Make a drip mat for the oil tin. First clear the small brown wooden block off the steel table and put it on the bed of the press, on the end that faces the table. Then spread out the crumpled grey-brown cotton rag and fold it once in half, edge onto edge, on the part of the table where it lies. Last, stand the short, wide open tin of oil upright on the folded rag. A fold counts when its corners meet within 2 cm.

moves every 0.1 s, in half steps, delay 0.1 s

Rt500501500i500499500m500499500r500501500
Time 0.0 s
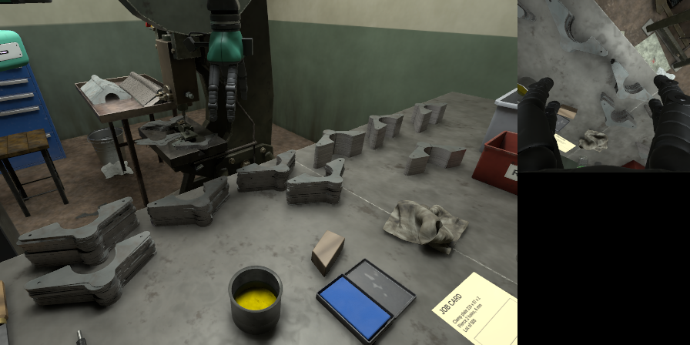C531 R484550412500600500515500599126t518426647i518574647m482574647r482426647e459489413

R512500488500494500500t500509500i500491500m500491500r500509500
R531500472500482500500t500512500i500488500m500488500r500512500
R552500452500470500500t500511500i500489500m500489500r500511500
R572500436500460500500t500508499i500490499m500490499r500510499
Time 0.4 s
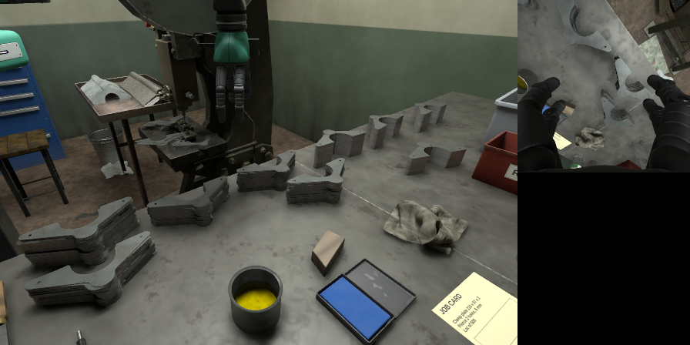C531 R490550406500600500502500600108t518438647i518562647m482562647r482438647e465489407

R580500427500454500500t500506500i500489500m500489500r500511500
R581500425500454500500t500505500i500489500m500489500r500511500
R580500427500454500500t500506500i500488500m500488500r500512500
R581500428498454499500t500507500i500489500m500489500r500511500
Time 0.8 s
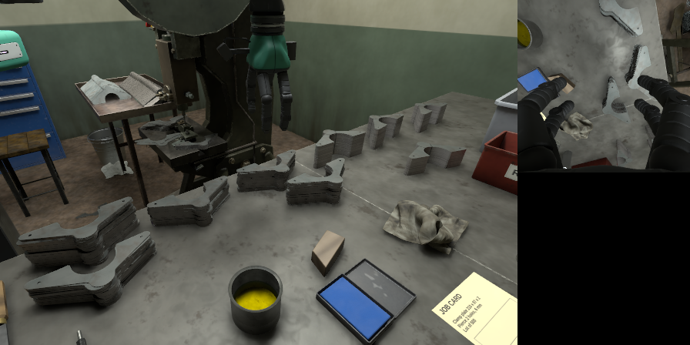C531 R508550389499600501467499594087t518446647i518549647m482549647r482451647e484489393

R580500427498454499500t500508500i500496500m500496500r500504500
R579500429500454500500t500508500i500496500m500496500r500504500
R580500427500454500500t500509500
R581500428498452499500t500503500i500488499m500488499r500512499
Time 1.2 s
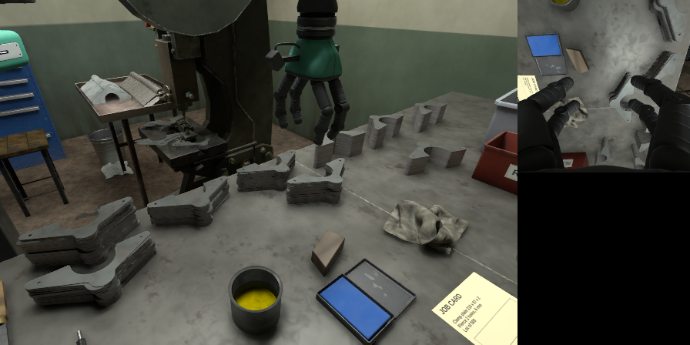C531 R526550373499600500436499577070t518456647i518542647m482542647r482458647e502489378

R569500437499460497500i500499500m500499500r500501500
R549500455501472498500t500505499i500494499m500494499r500506499
R527500474500484500500t500502500i500504500m500504500r500496500
R511500490
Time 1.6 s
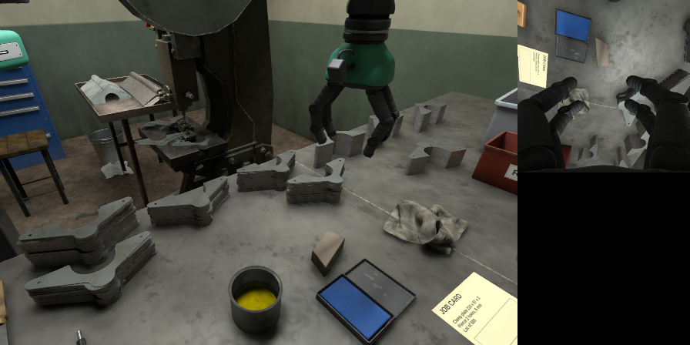C531 R538550362500600500420499560061t518460646i518537646m482537646r482463646e514489368

R501500498498498499500
hold
hold
R500504500
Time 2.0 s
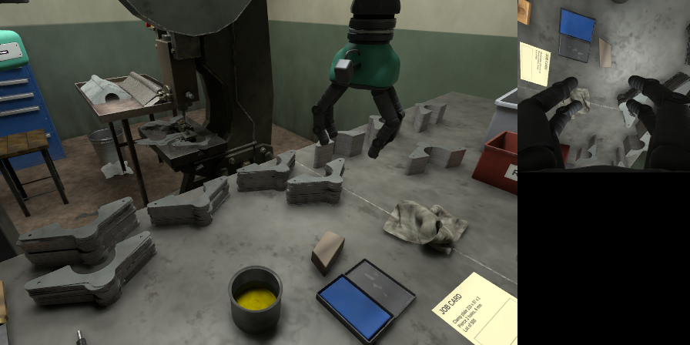C531 R538550362500600500419500559065t518459647i518540646m482540646r482460646e514489368

R500512500e500512500
R500522500e500522500
R500532500e500532500
R500542500e500538500
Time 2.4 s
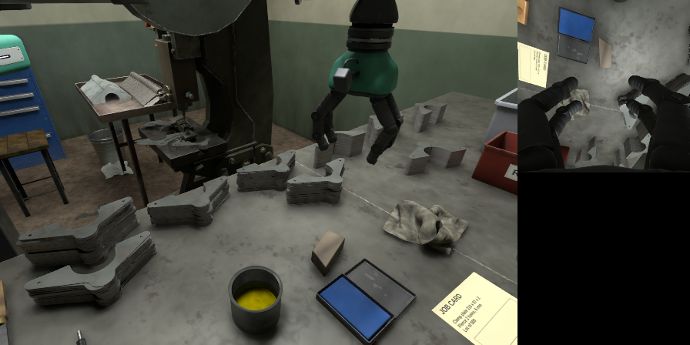C531 R538555362500600500419500559065t518459647i518540646m482540646r482460646e514493368

R500552500e500542500
R500556500e500544500
R500556500e500542500
R500558500e500542500
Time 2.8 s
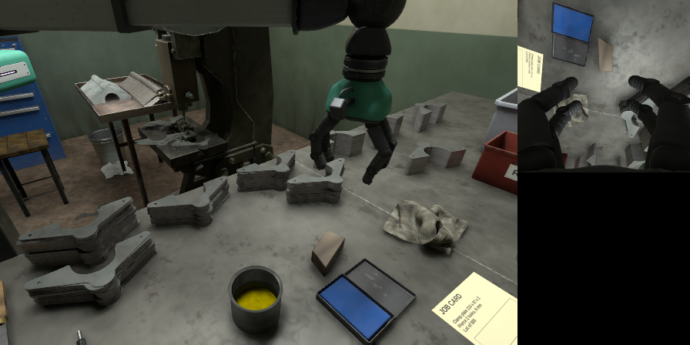C531 R538565362500600500419500559065t518459647i518540646m482540646r482460646e514503368

R500556500e500542500
R500556500e500542500
R500554500e500542500
R500558500e500542500
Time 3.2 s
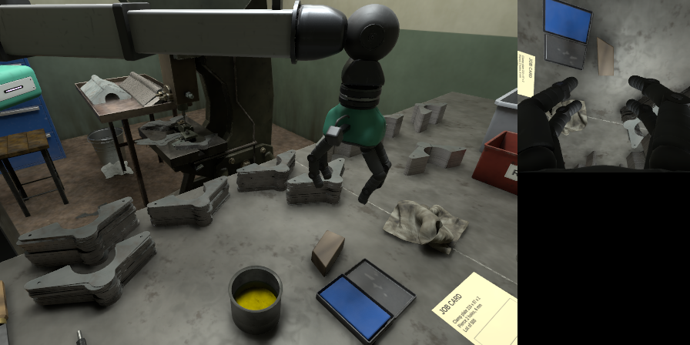C531 R538575362500600500419500559065t518459647i518540646m482540646r482460646e514513368

R500556500e500542500
R500558500e500542500
R500556500e500542500
R500556500e500542500
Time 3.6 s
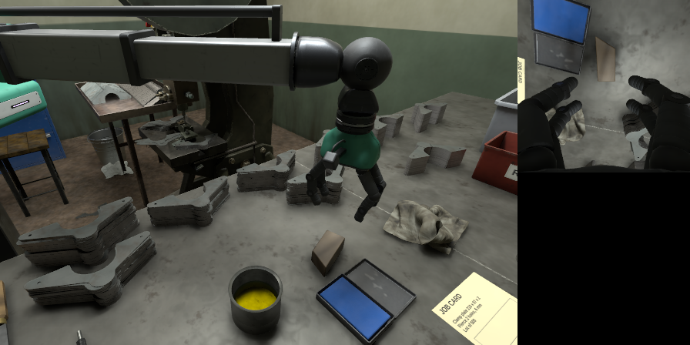C531 R538585362500600500419500559065t518459647i518540646m482540646r482460646e514523368

R500556500e500542500
R500556500e500542500
R500554500e500542500
R500550500e500542500
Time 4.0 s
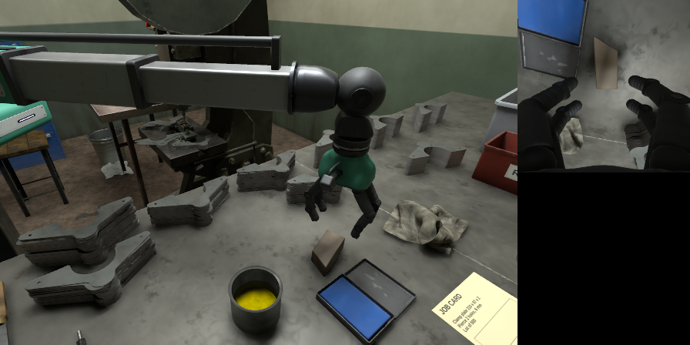C531 R538595362500600500419500559065t518459647i518540646m482540646r482460646e514533368

R500542500e500542500
R500528500e500528500
R500512500e502512501
hold
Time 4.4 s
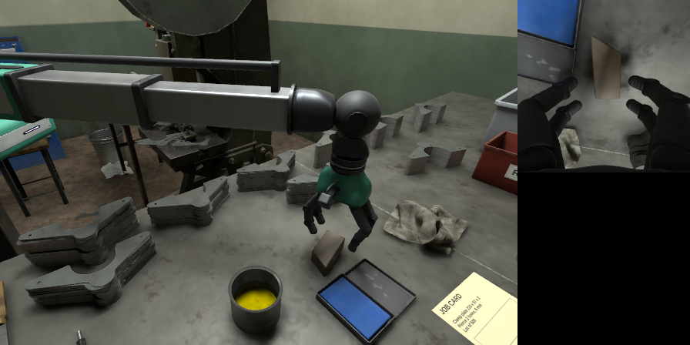C531 R538601362500600500419500559065t518459647i518540646m482540646r482460646e514540368

hold
R492498498
R484500495502500501500
R489500495
hold
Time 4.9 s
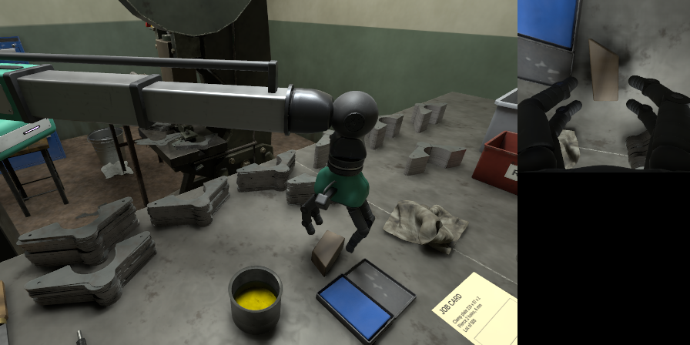C531 R536601361500600500420500559065t518459647i518540646m482540646r482460646e512540367

hold
R500500500
R500510500e499510502
R500524500e499524502
R500536500e499536502
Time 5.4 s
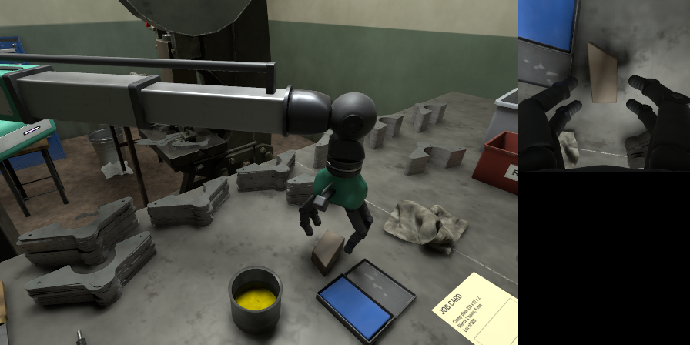C531 R536602361500600500419500559065t518459647i518540646m482540646r482460646e512542367

R500534500e500534500
R500522500e500522500
hold
hold
